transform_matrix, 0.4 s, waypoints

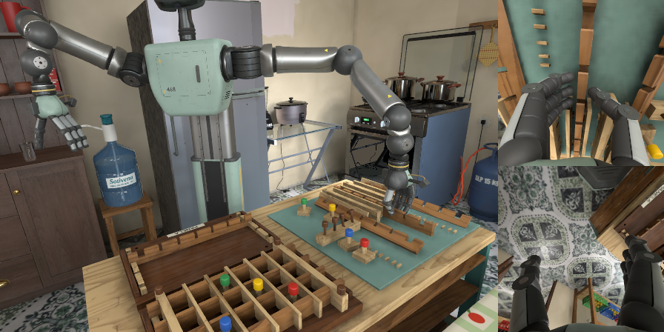R 484 -268 349, 0 0 -100, 0 100 0, 126, tips 0 -75 145, 23 74 147, 0 74 147, -23 74 147. L 206 749 50, -3 4 -100, 70 -72 -5, 21, tips 0 20 144, 23 -19 146, 0 -18 146, -23 -19 146. Base. Camera 1210 511 542, -92 -24 -32, -23 97 -6
right matrix: -1.000 0.001 -0.002 0.484 0.001 1.000 -0.001 -0.268 0.002 -0.001 -1.000 0.349; gripper: 0.126; thumb: 0.000 -0.075 0.145; index: 0.023 0.074 0.147; middle: 0.000 0.074 0.147; ring: -0.023 0.074 0.147
left matrix: 0.717 0.696 -0.034 0.206 0.697 -0.716 0.037 0.749 0.001 -0.050 -0.999 0.050; gripper: 0.021; thumb: 0.000 0.020 0.144; index: 0.023 -0.019 0.146; middle: 0.000 -0.018 0.146; ring: -0.023 -0.019 0.146
base: 0.000 0.000 0.000

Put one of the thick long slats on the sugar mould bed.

right matrix: -1.000 0.000 0.000 0.484 0.000 1.000 -0.001 -0.268 0.000 -0.001 -1.000 0.349
left matrix: 0.711 0.703 -0.029 0.207 0.703 -0.710 0.030 0.748 0.001 -0.041 -0.999 0.050; gripper: 0.013; thumb: 0.000 0.016 0.144; index: 0.023 -0.014 0.146; middle: 0.000 -0.014 0.146; ring: -0.023 -0.015 0.146
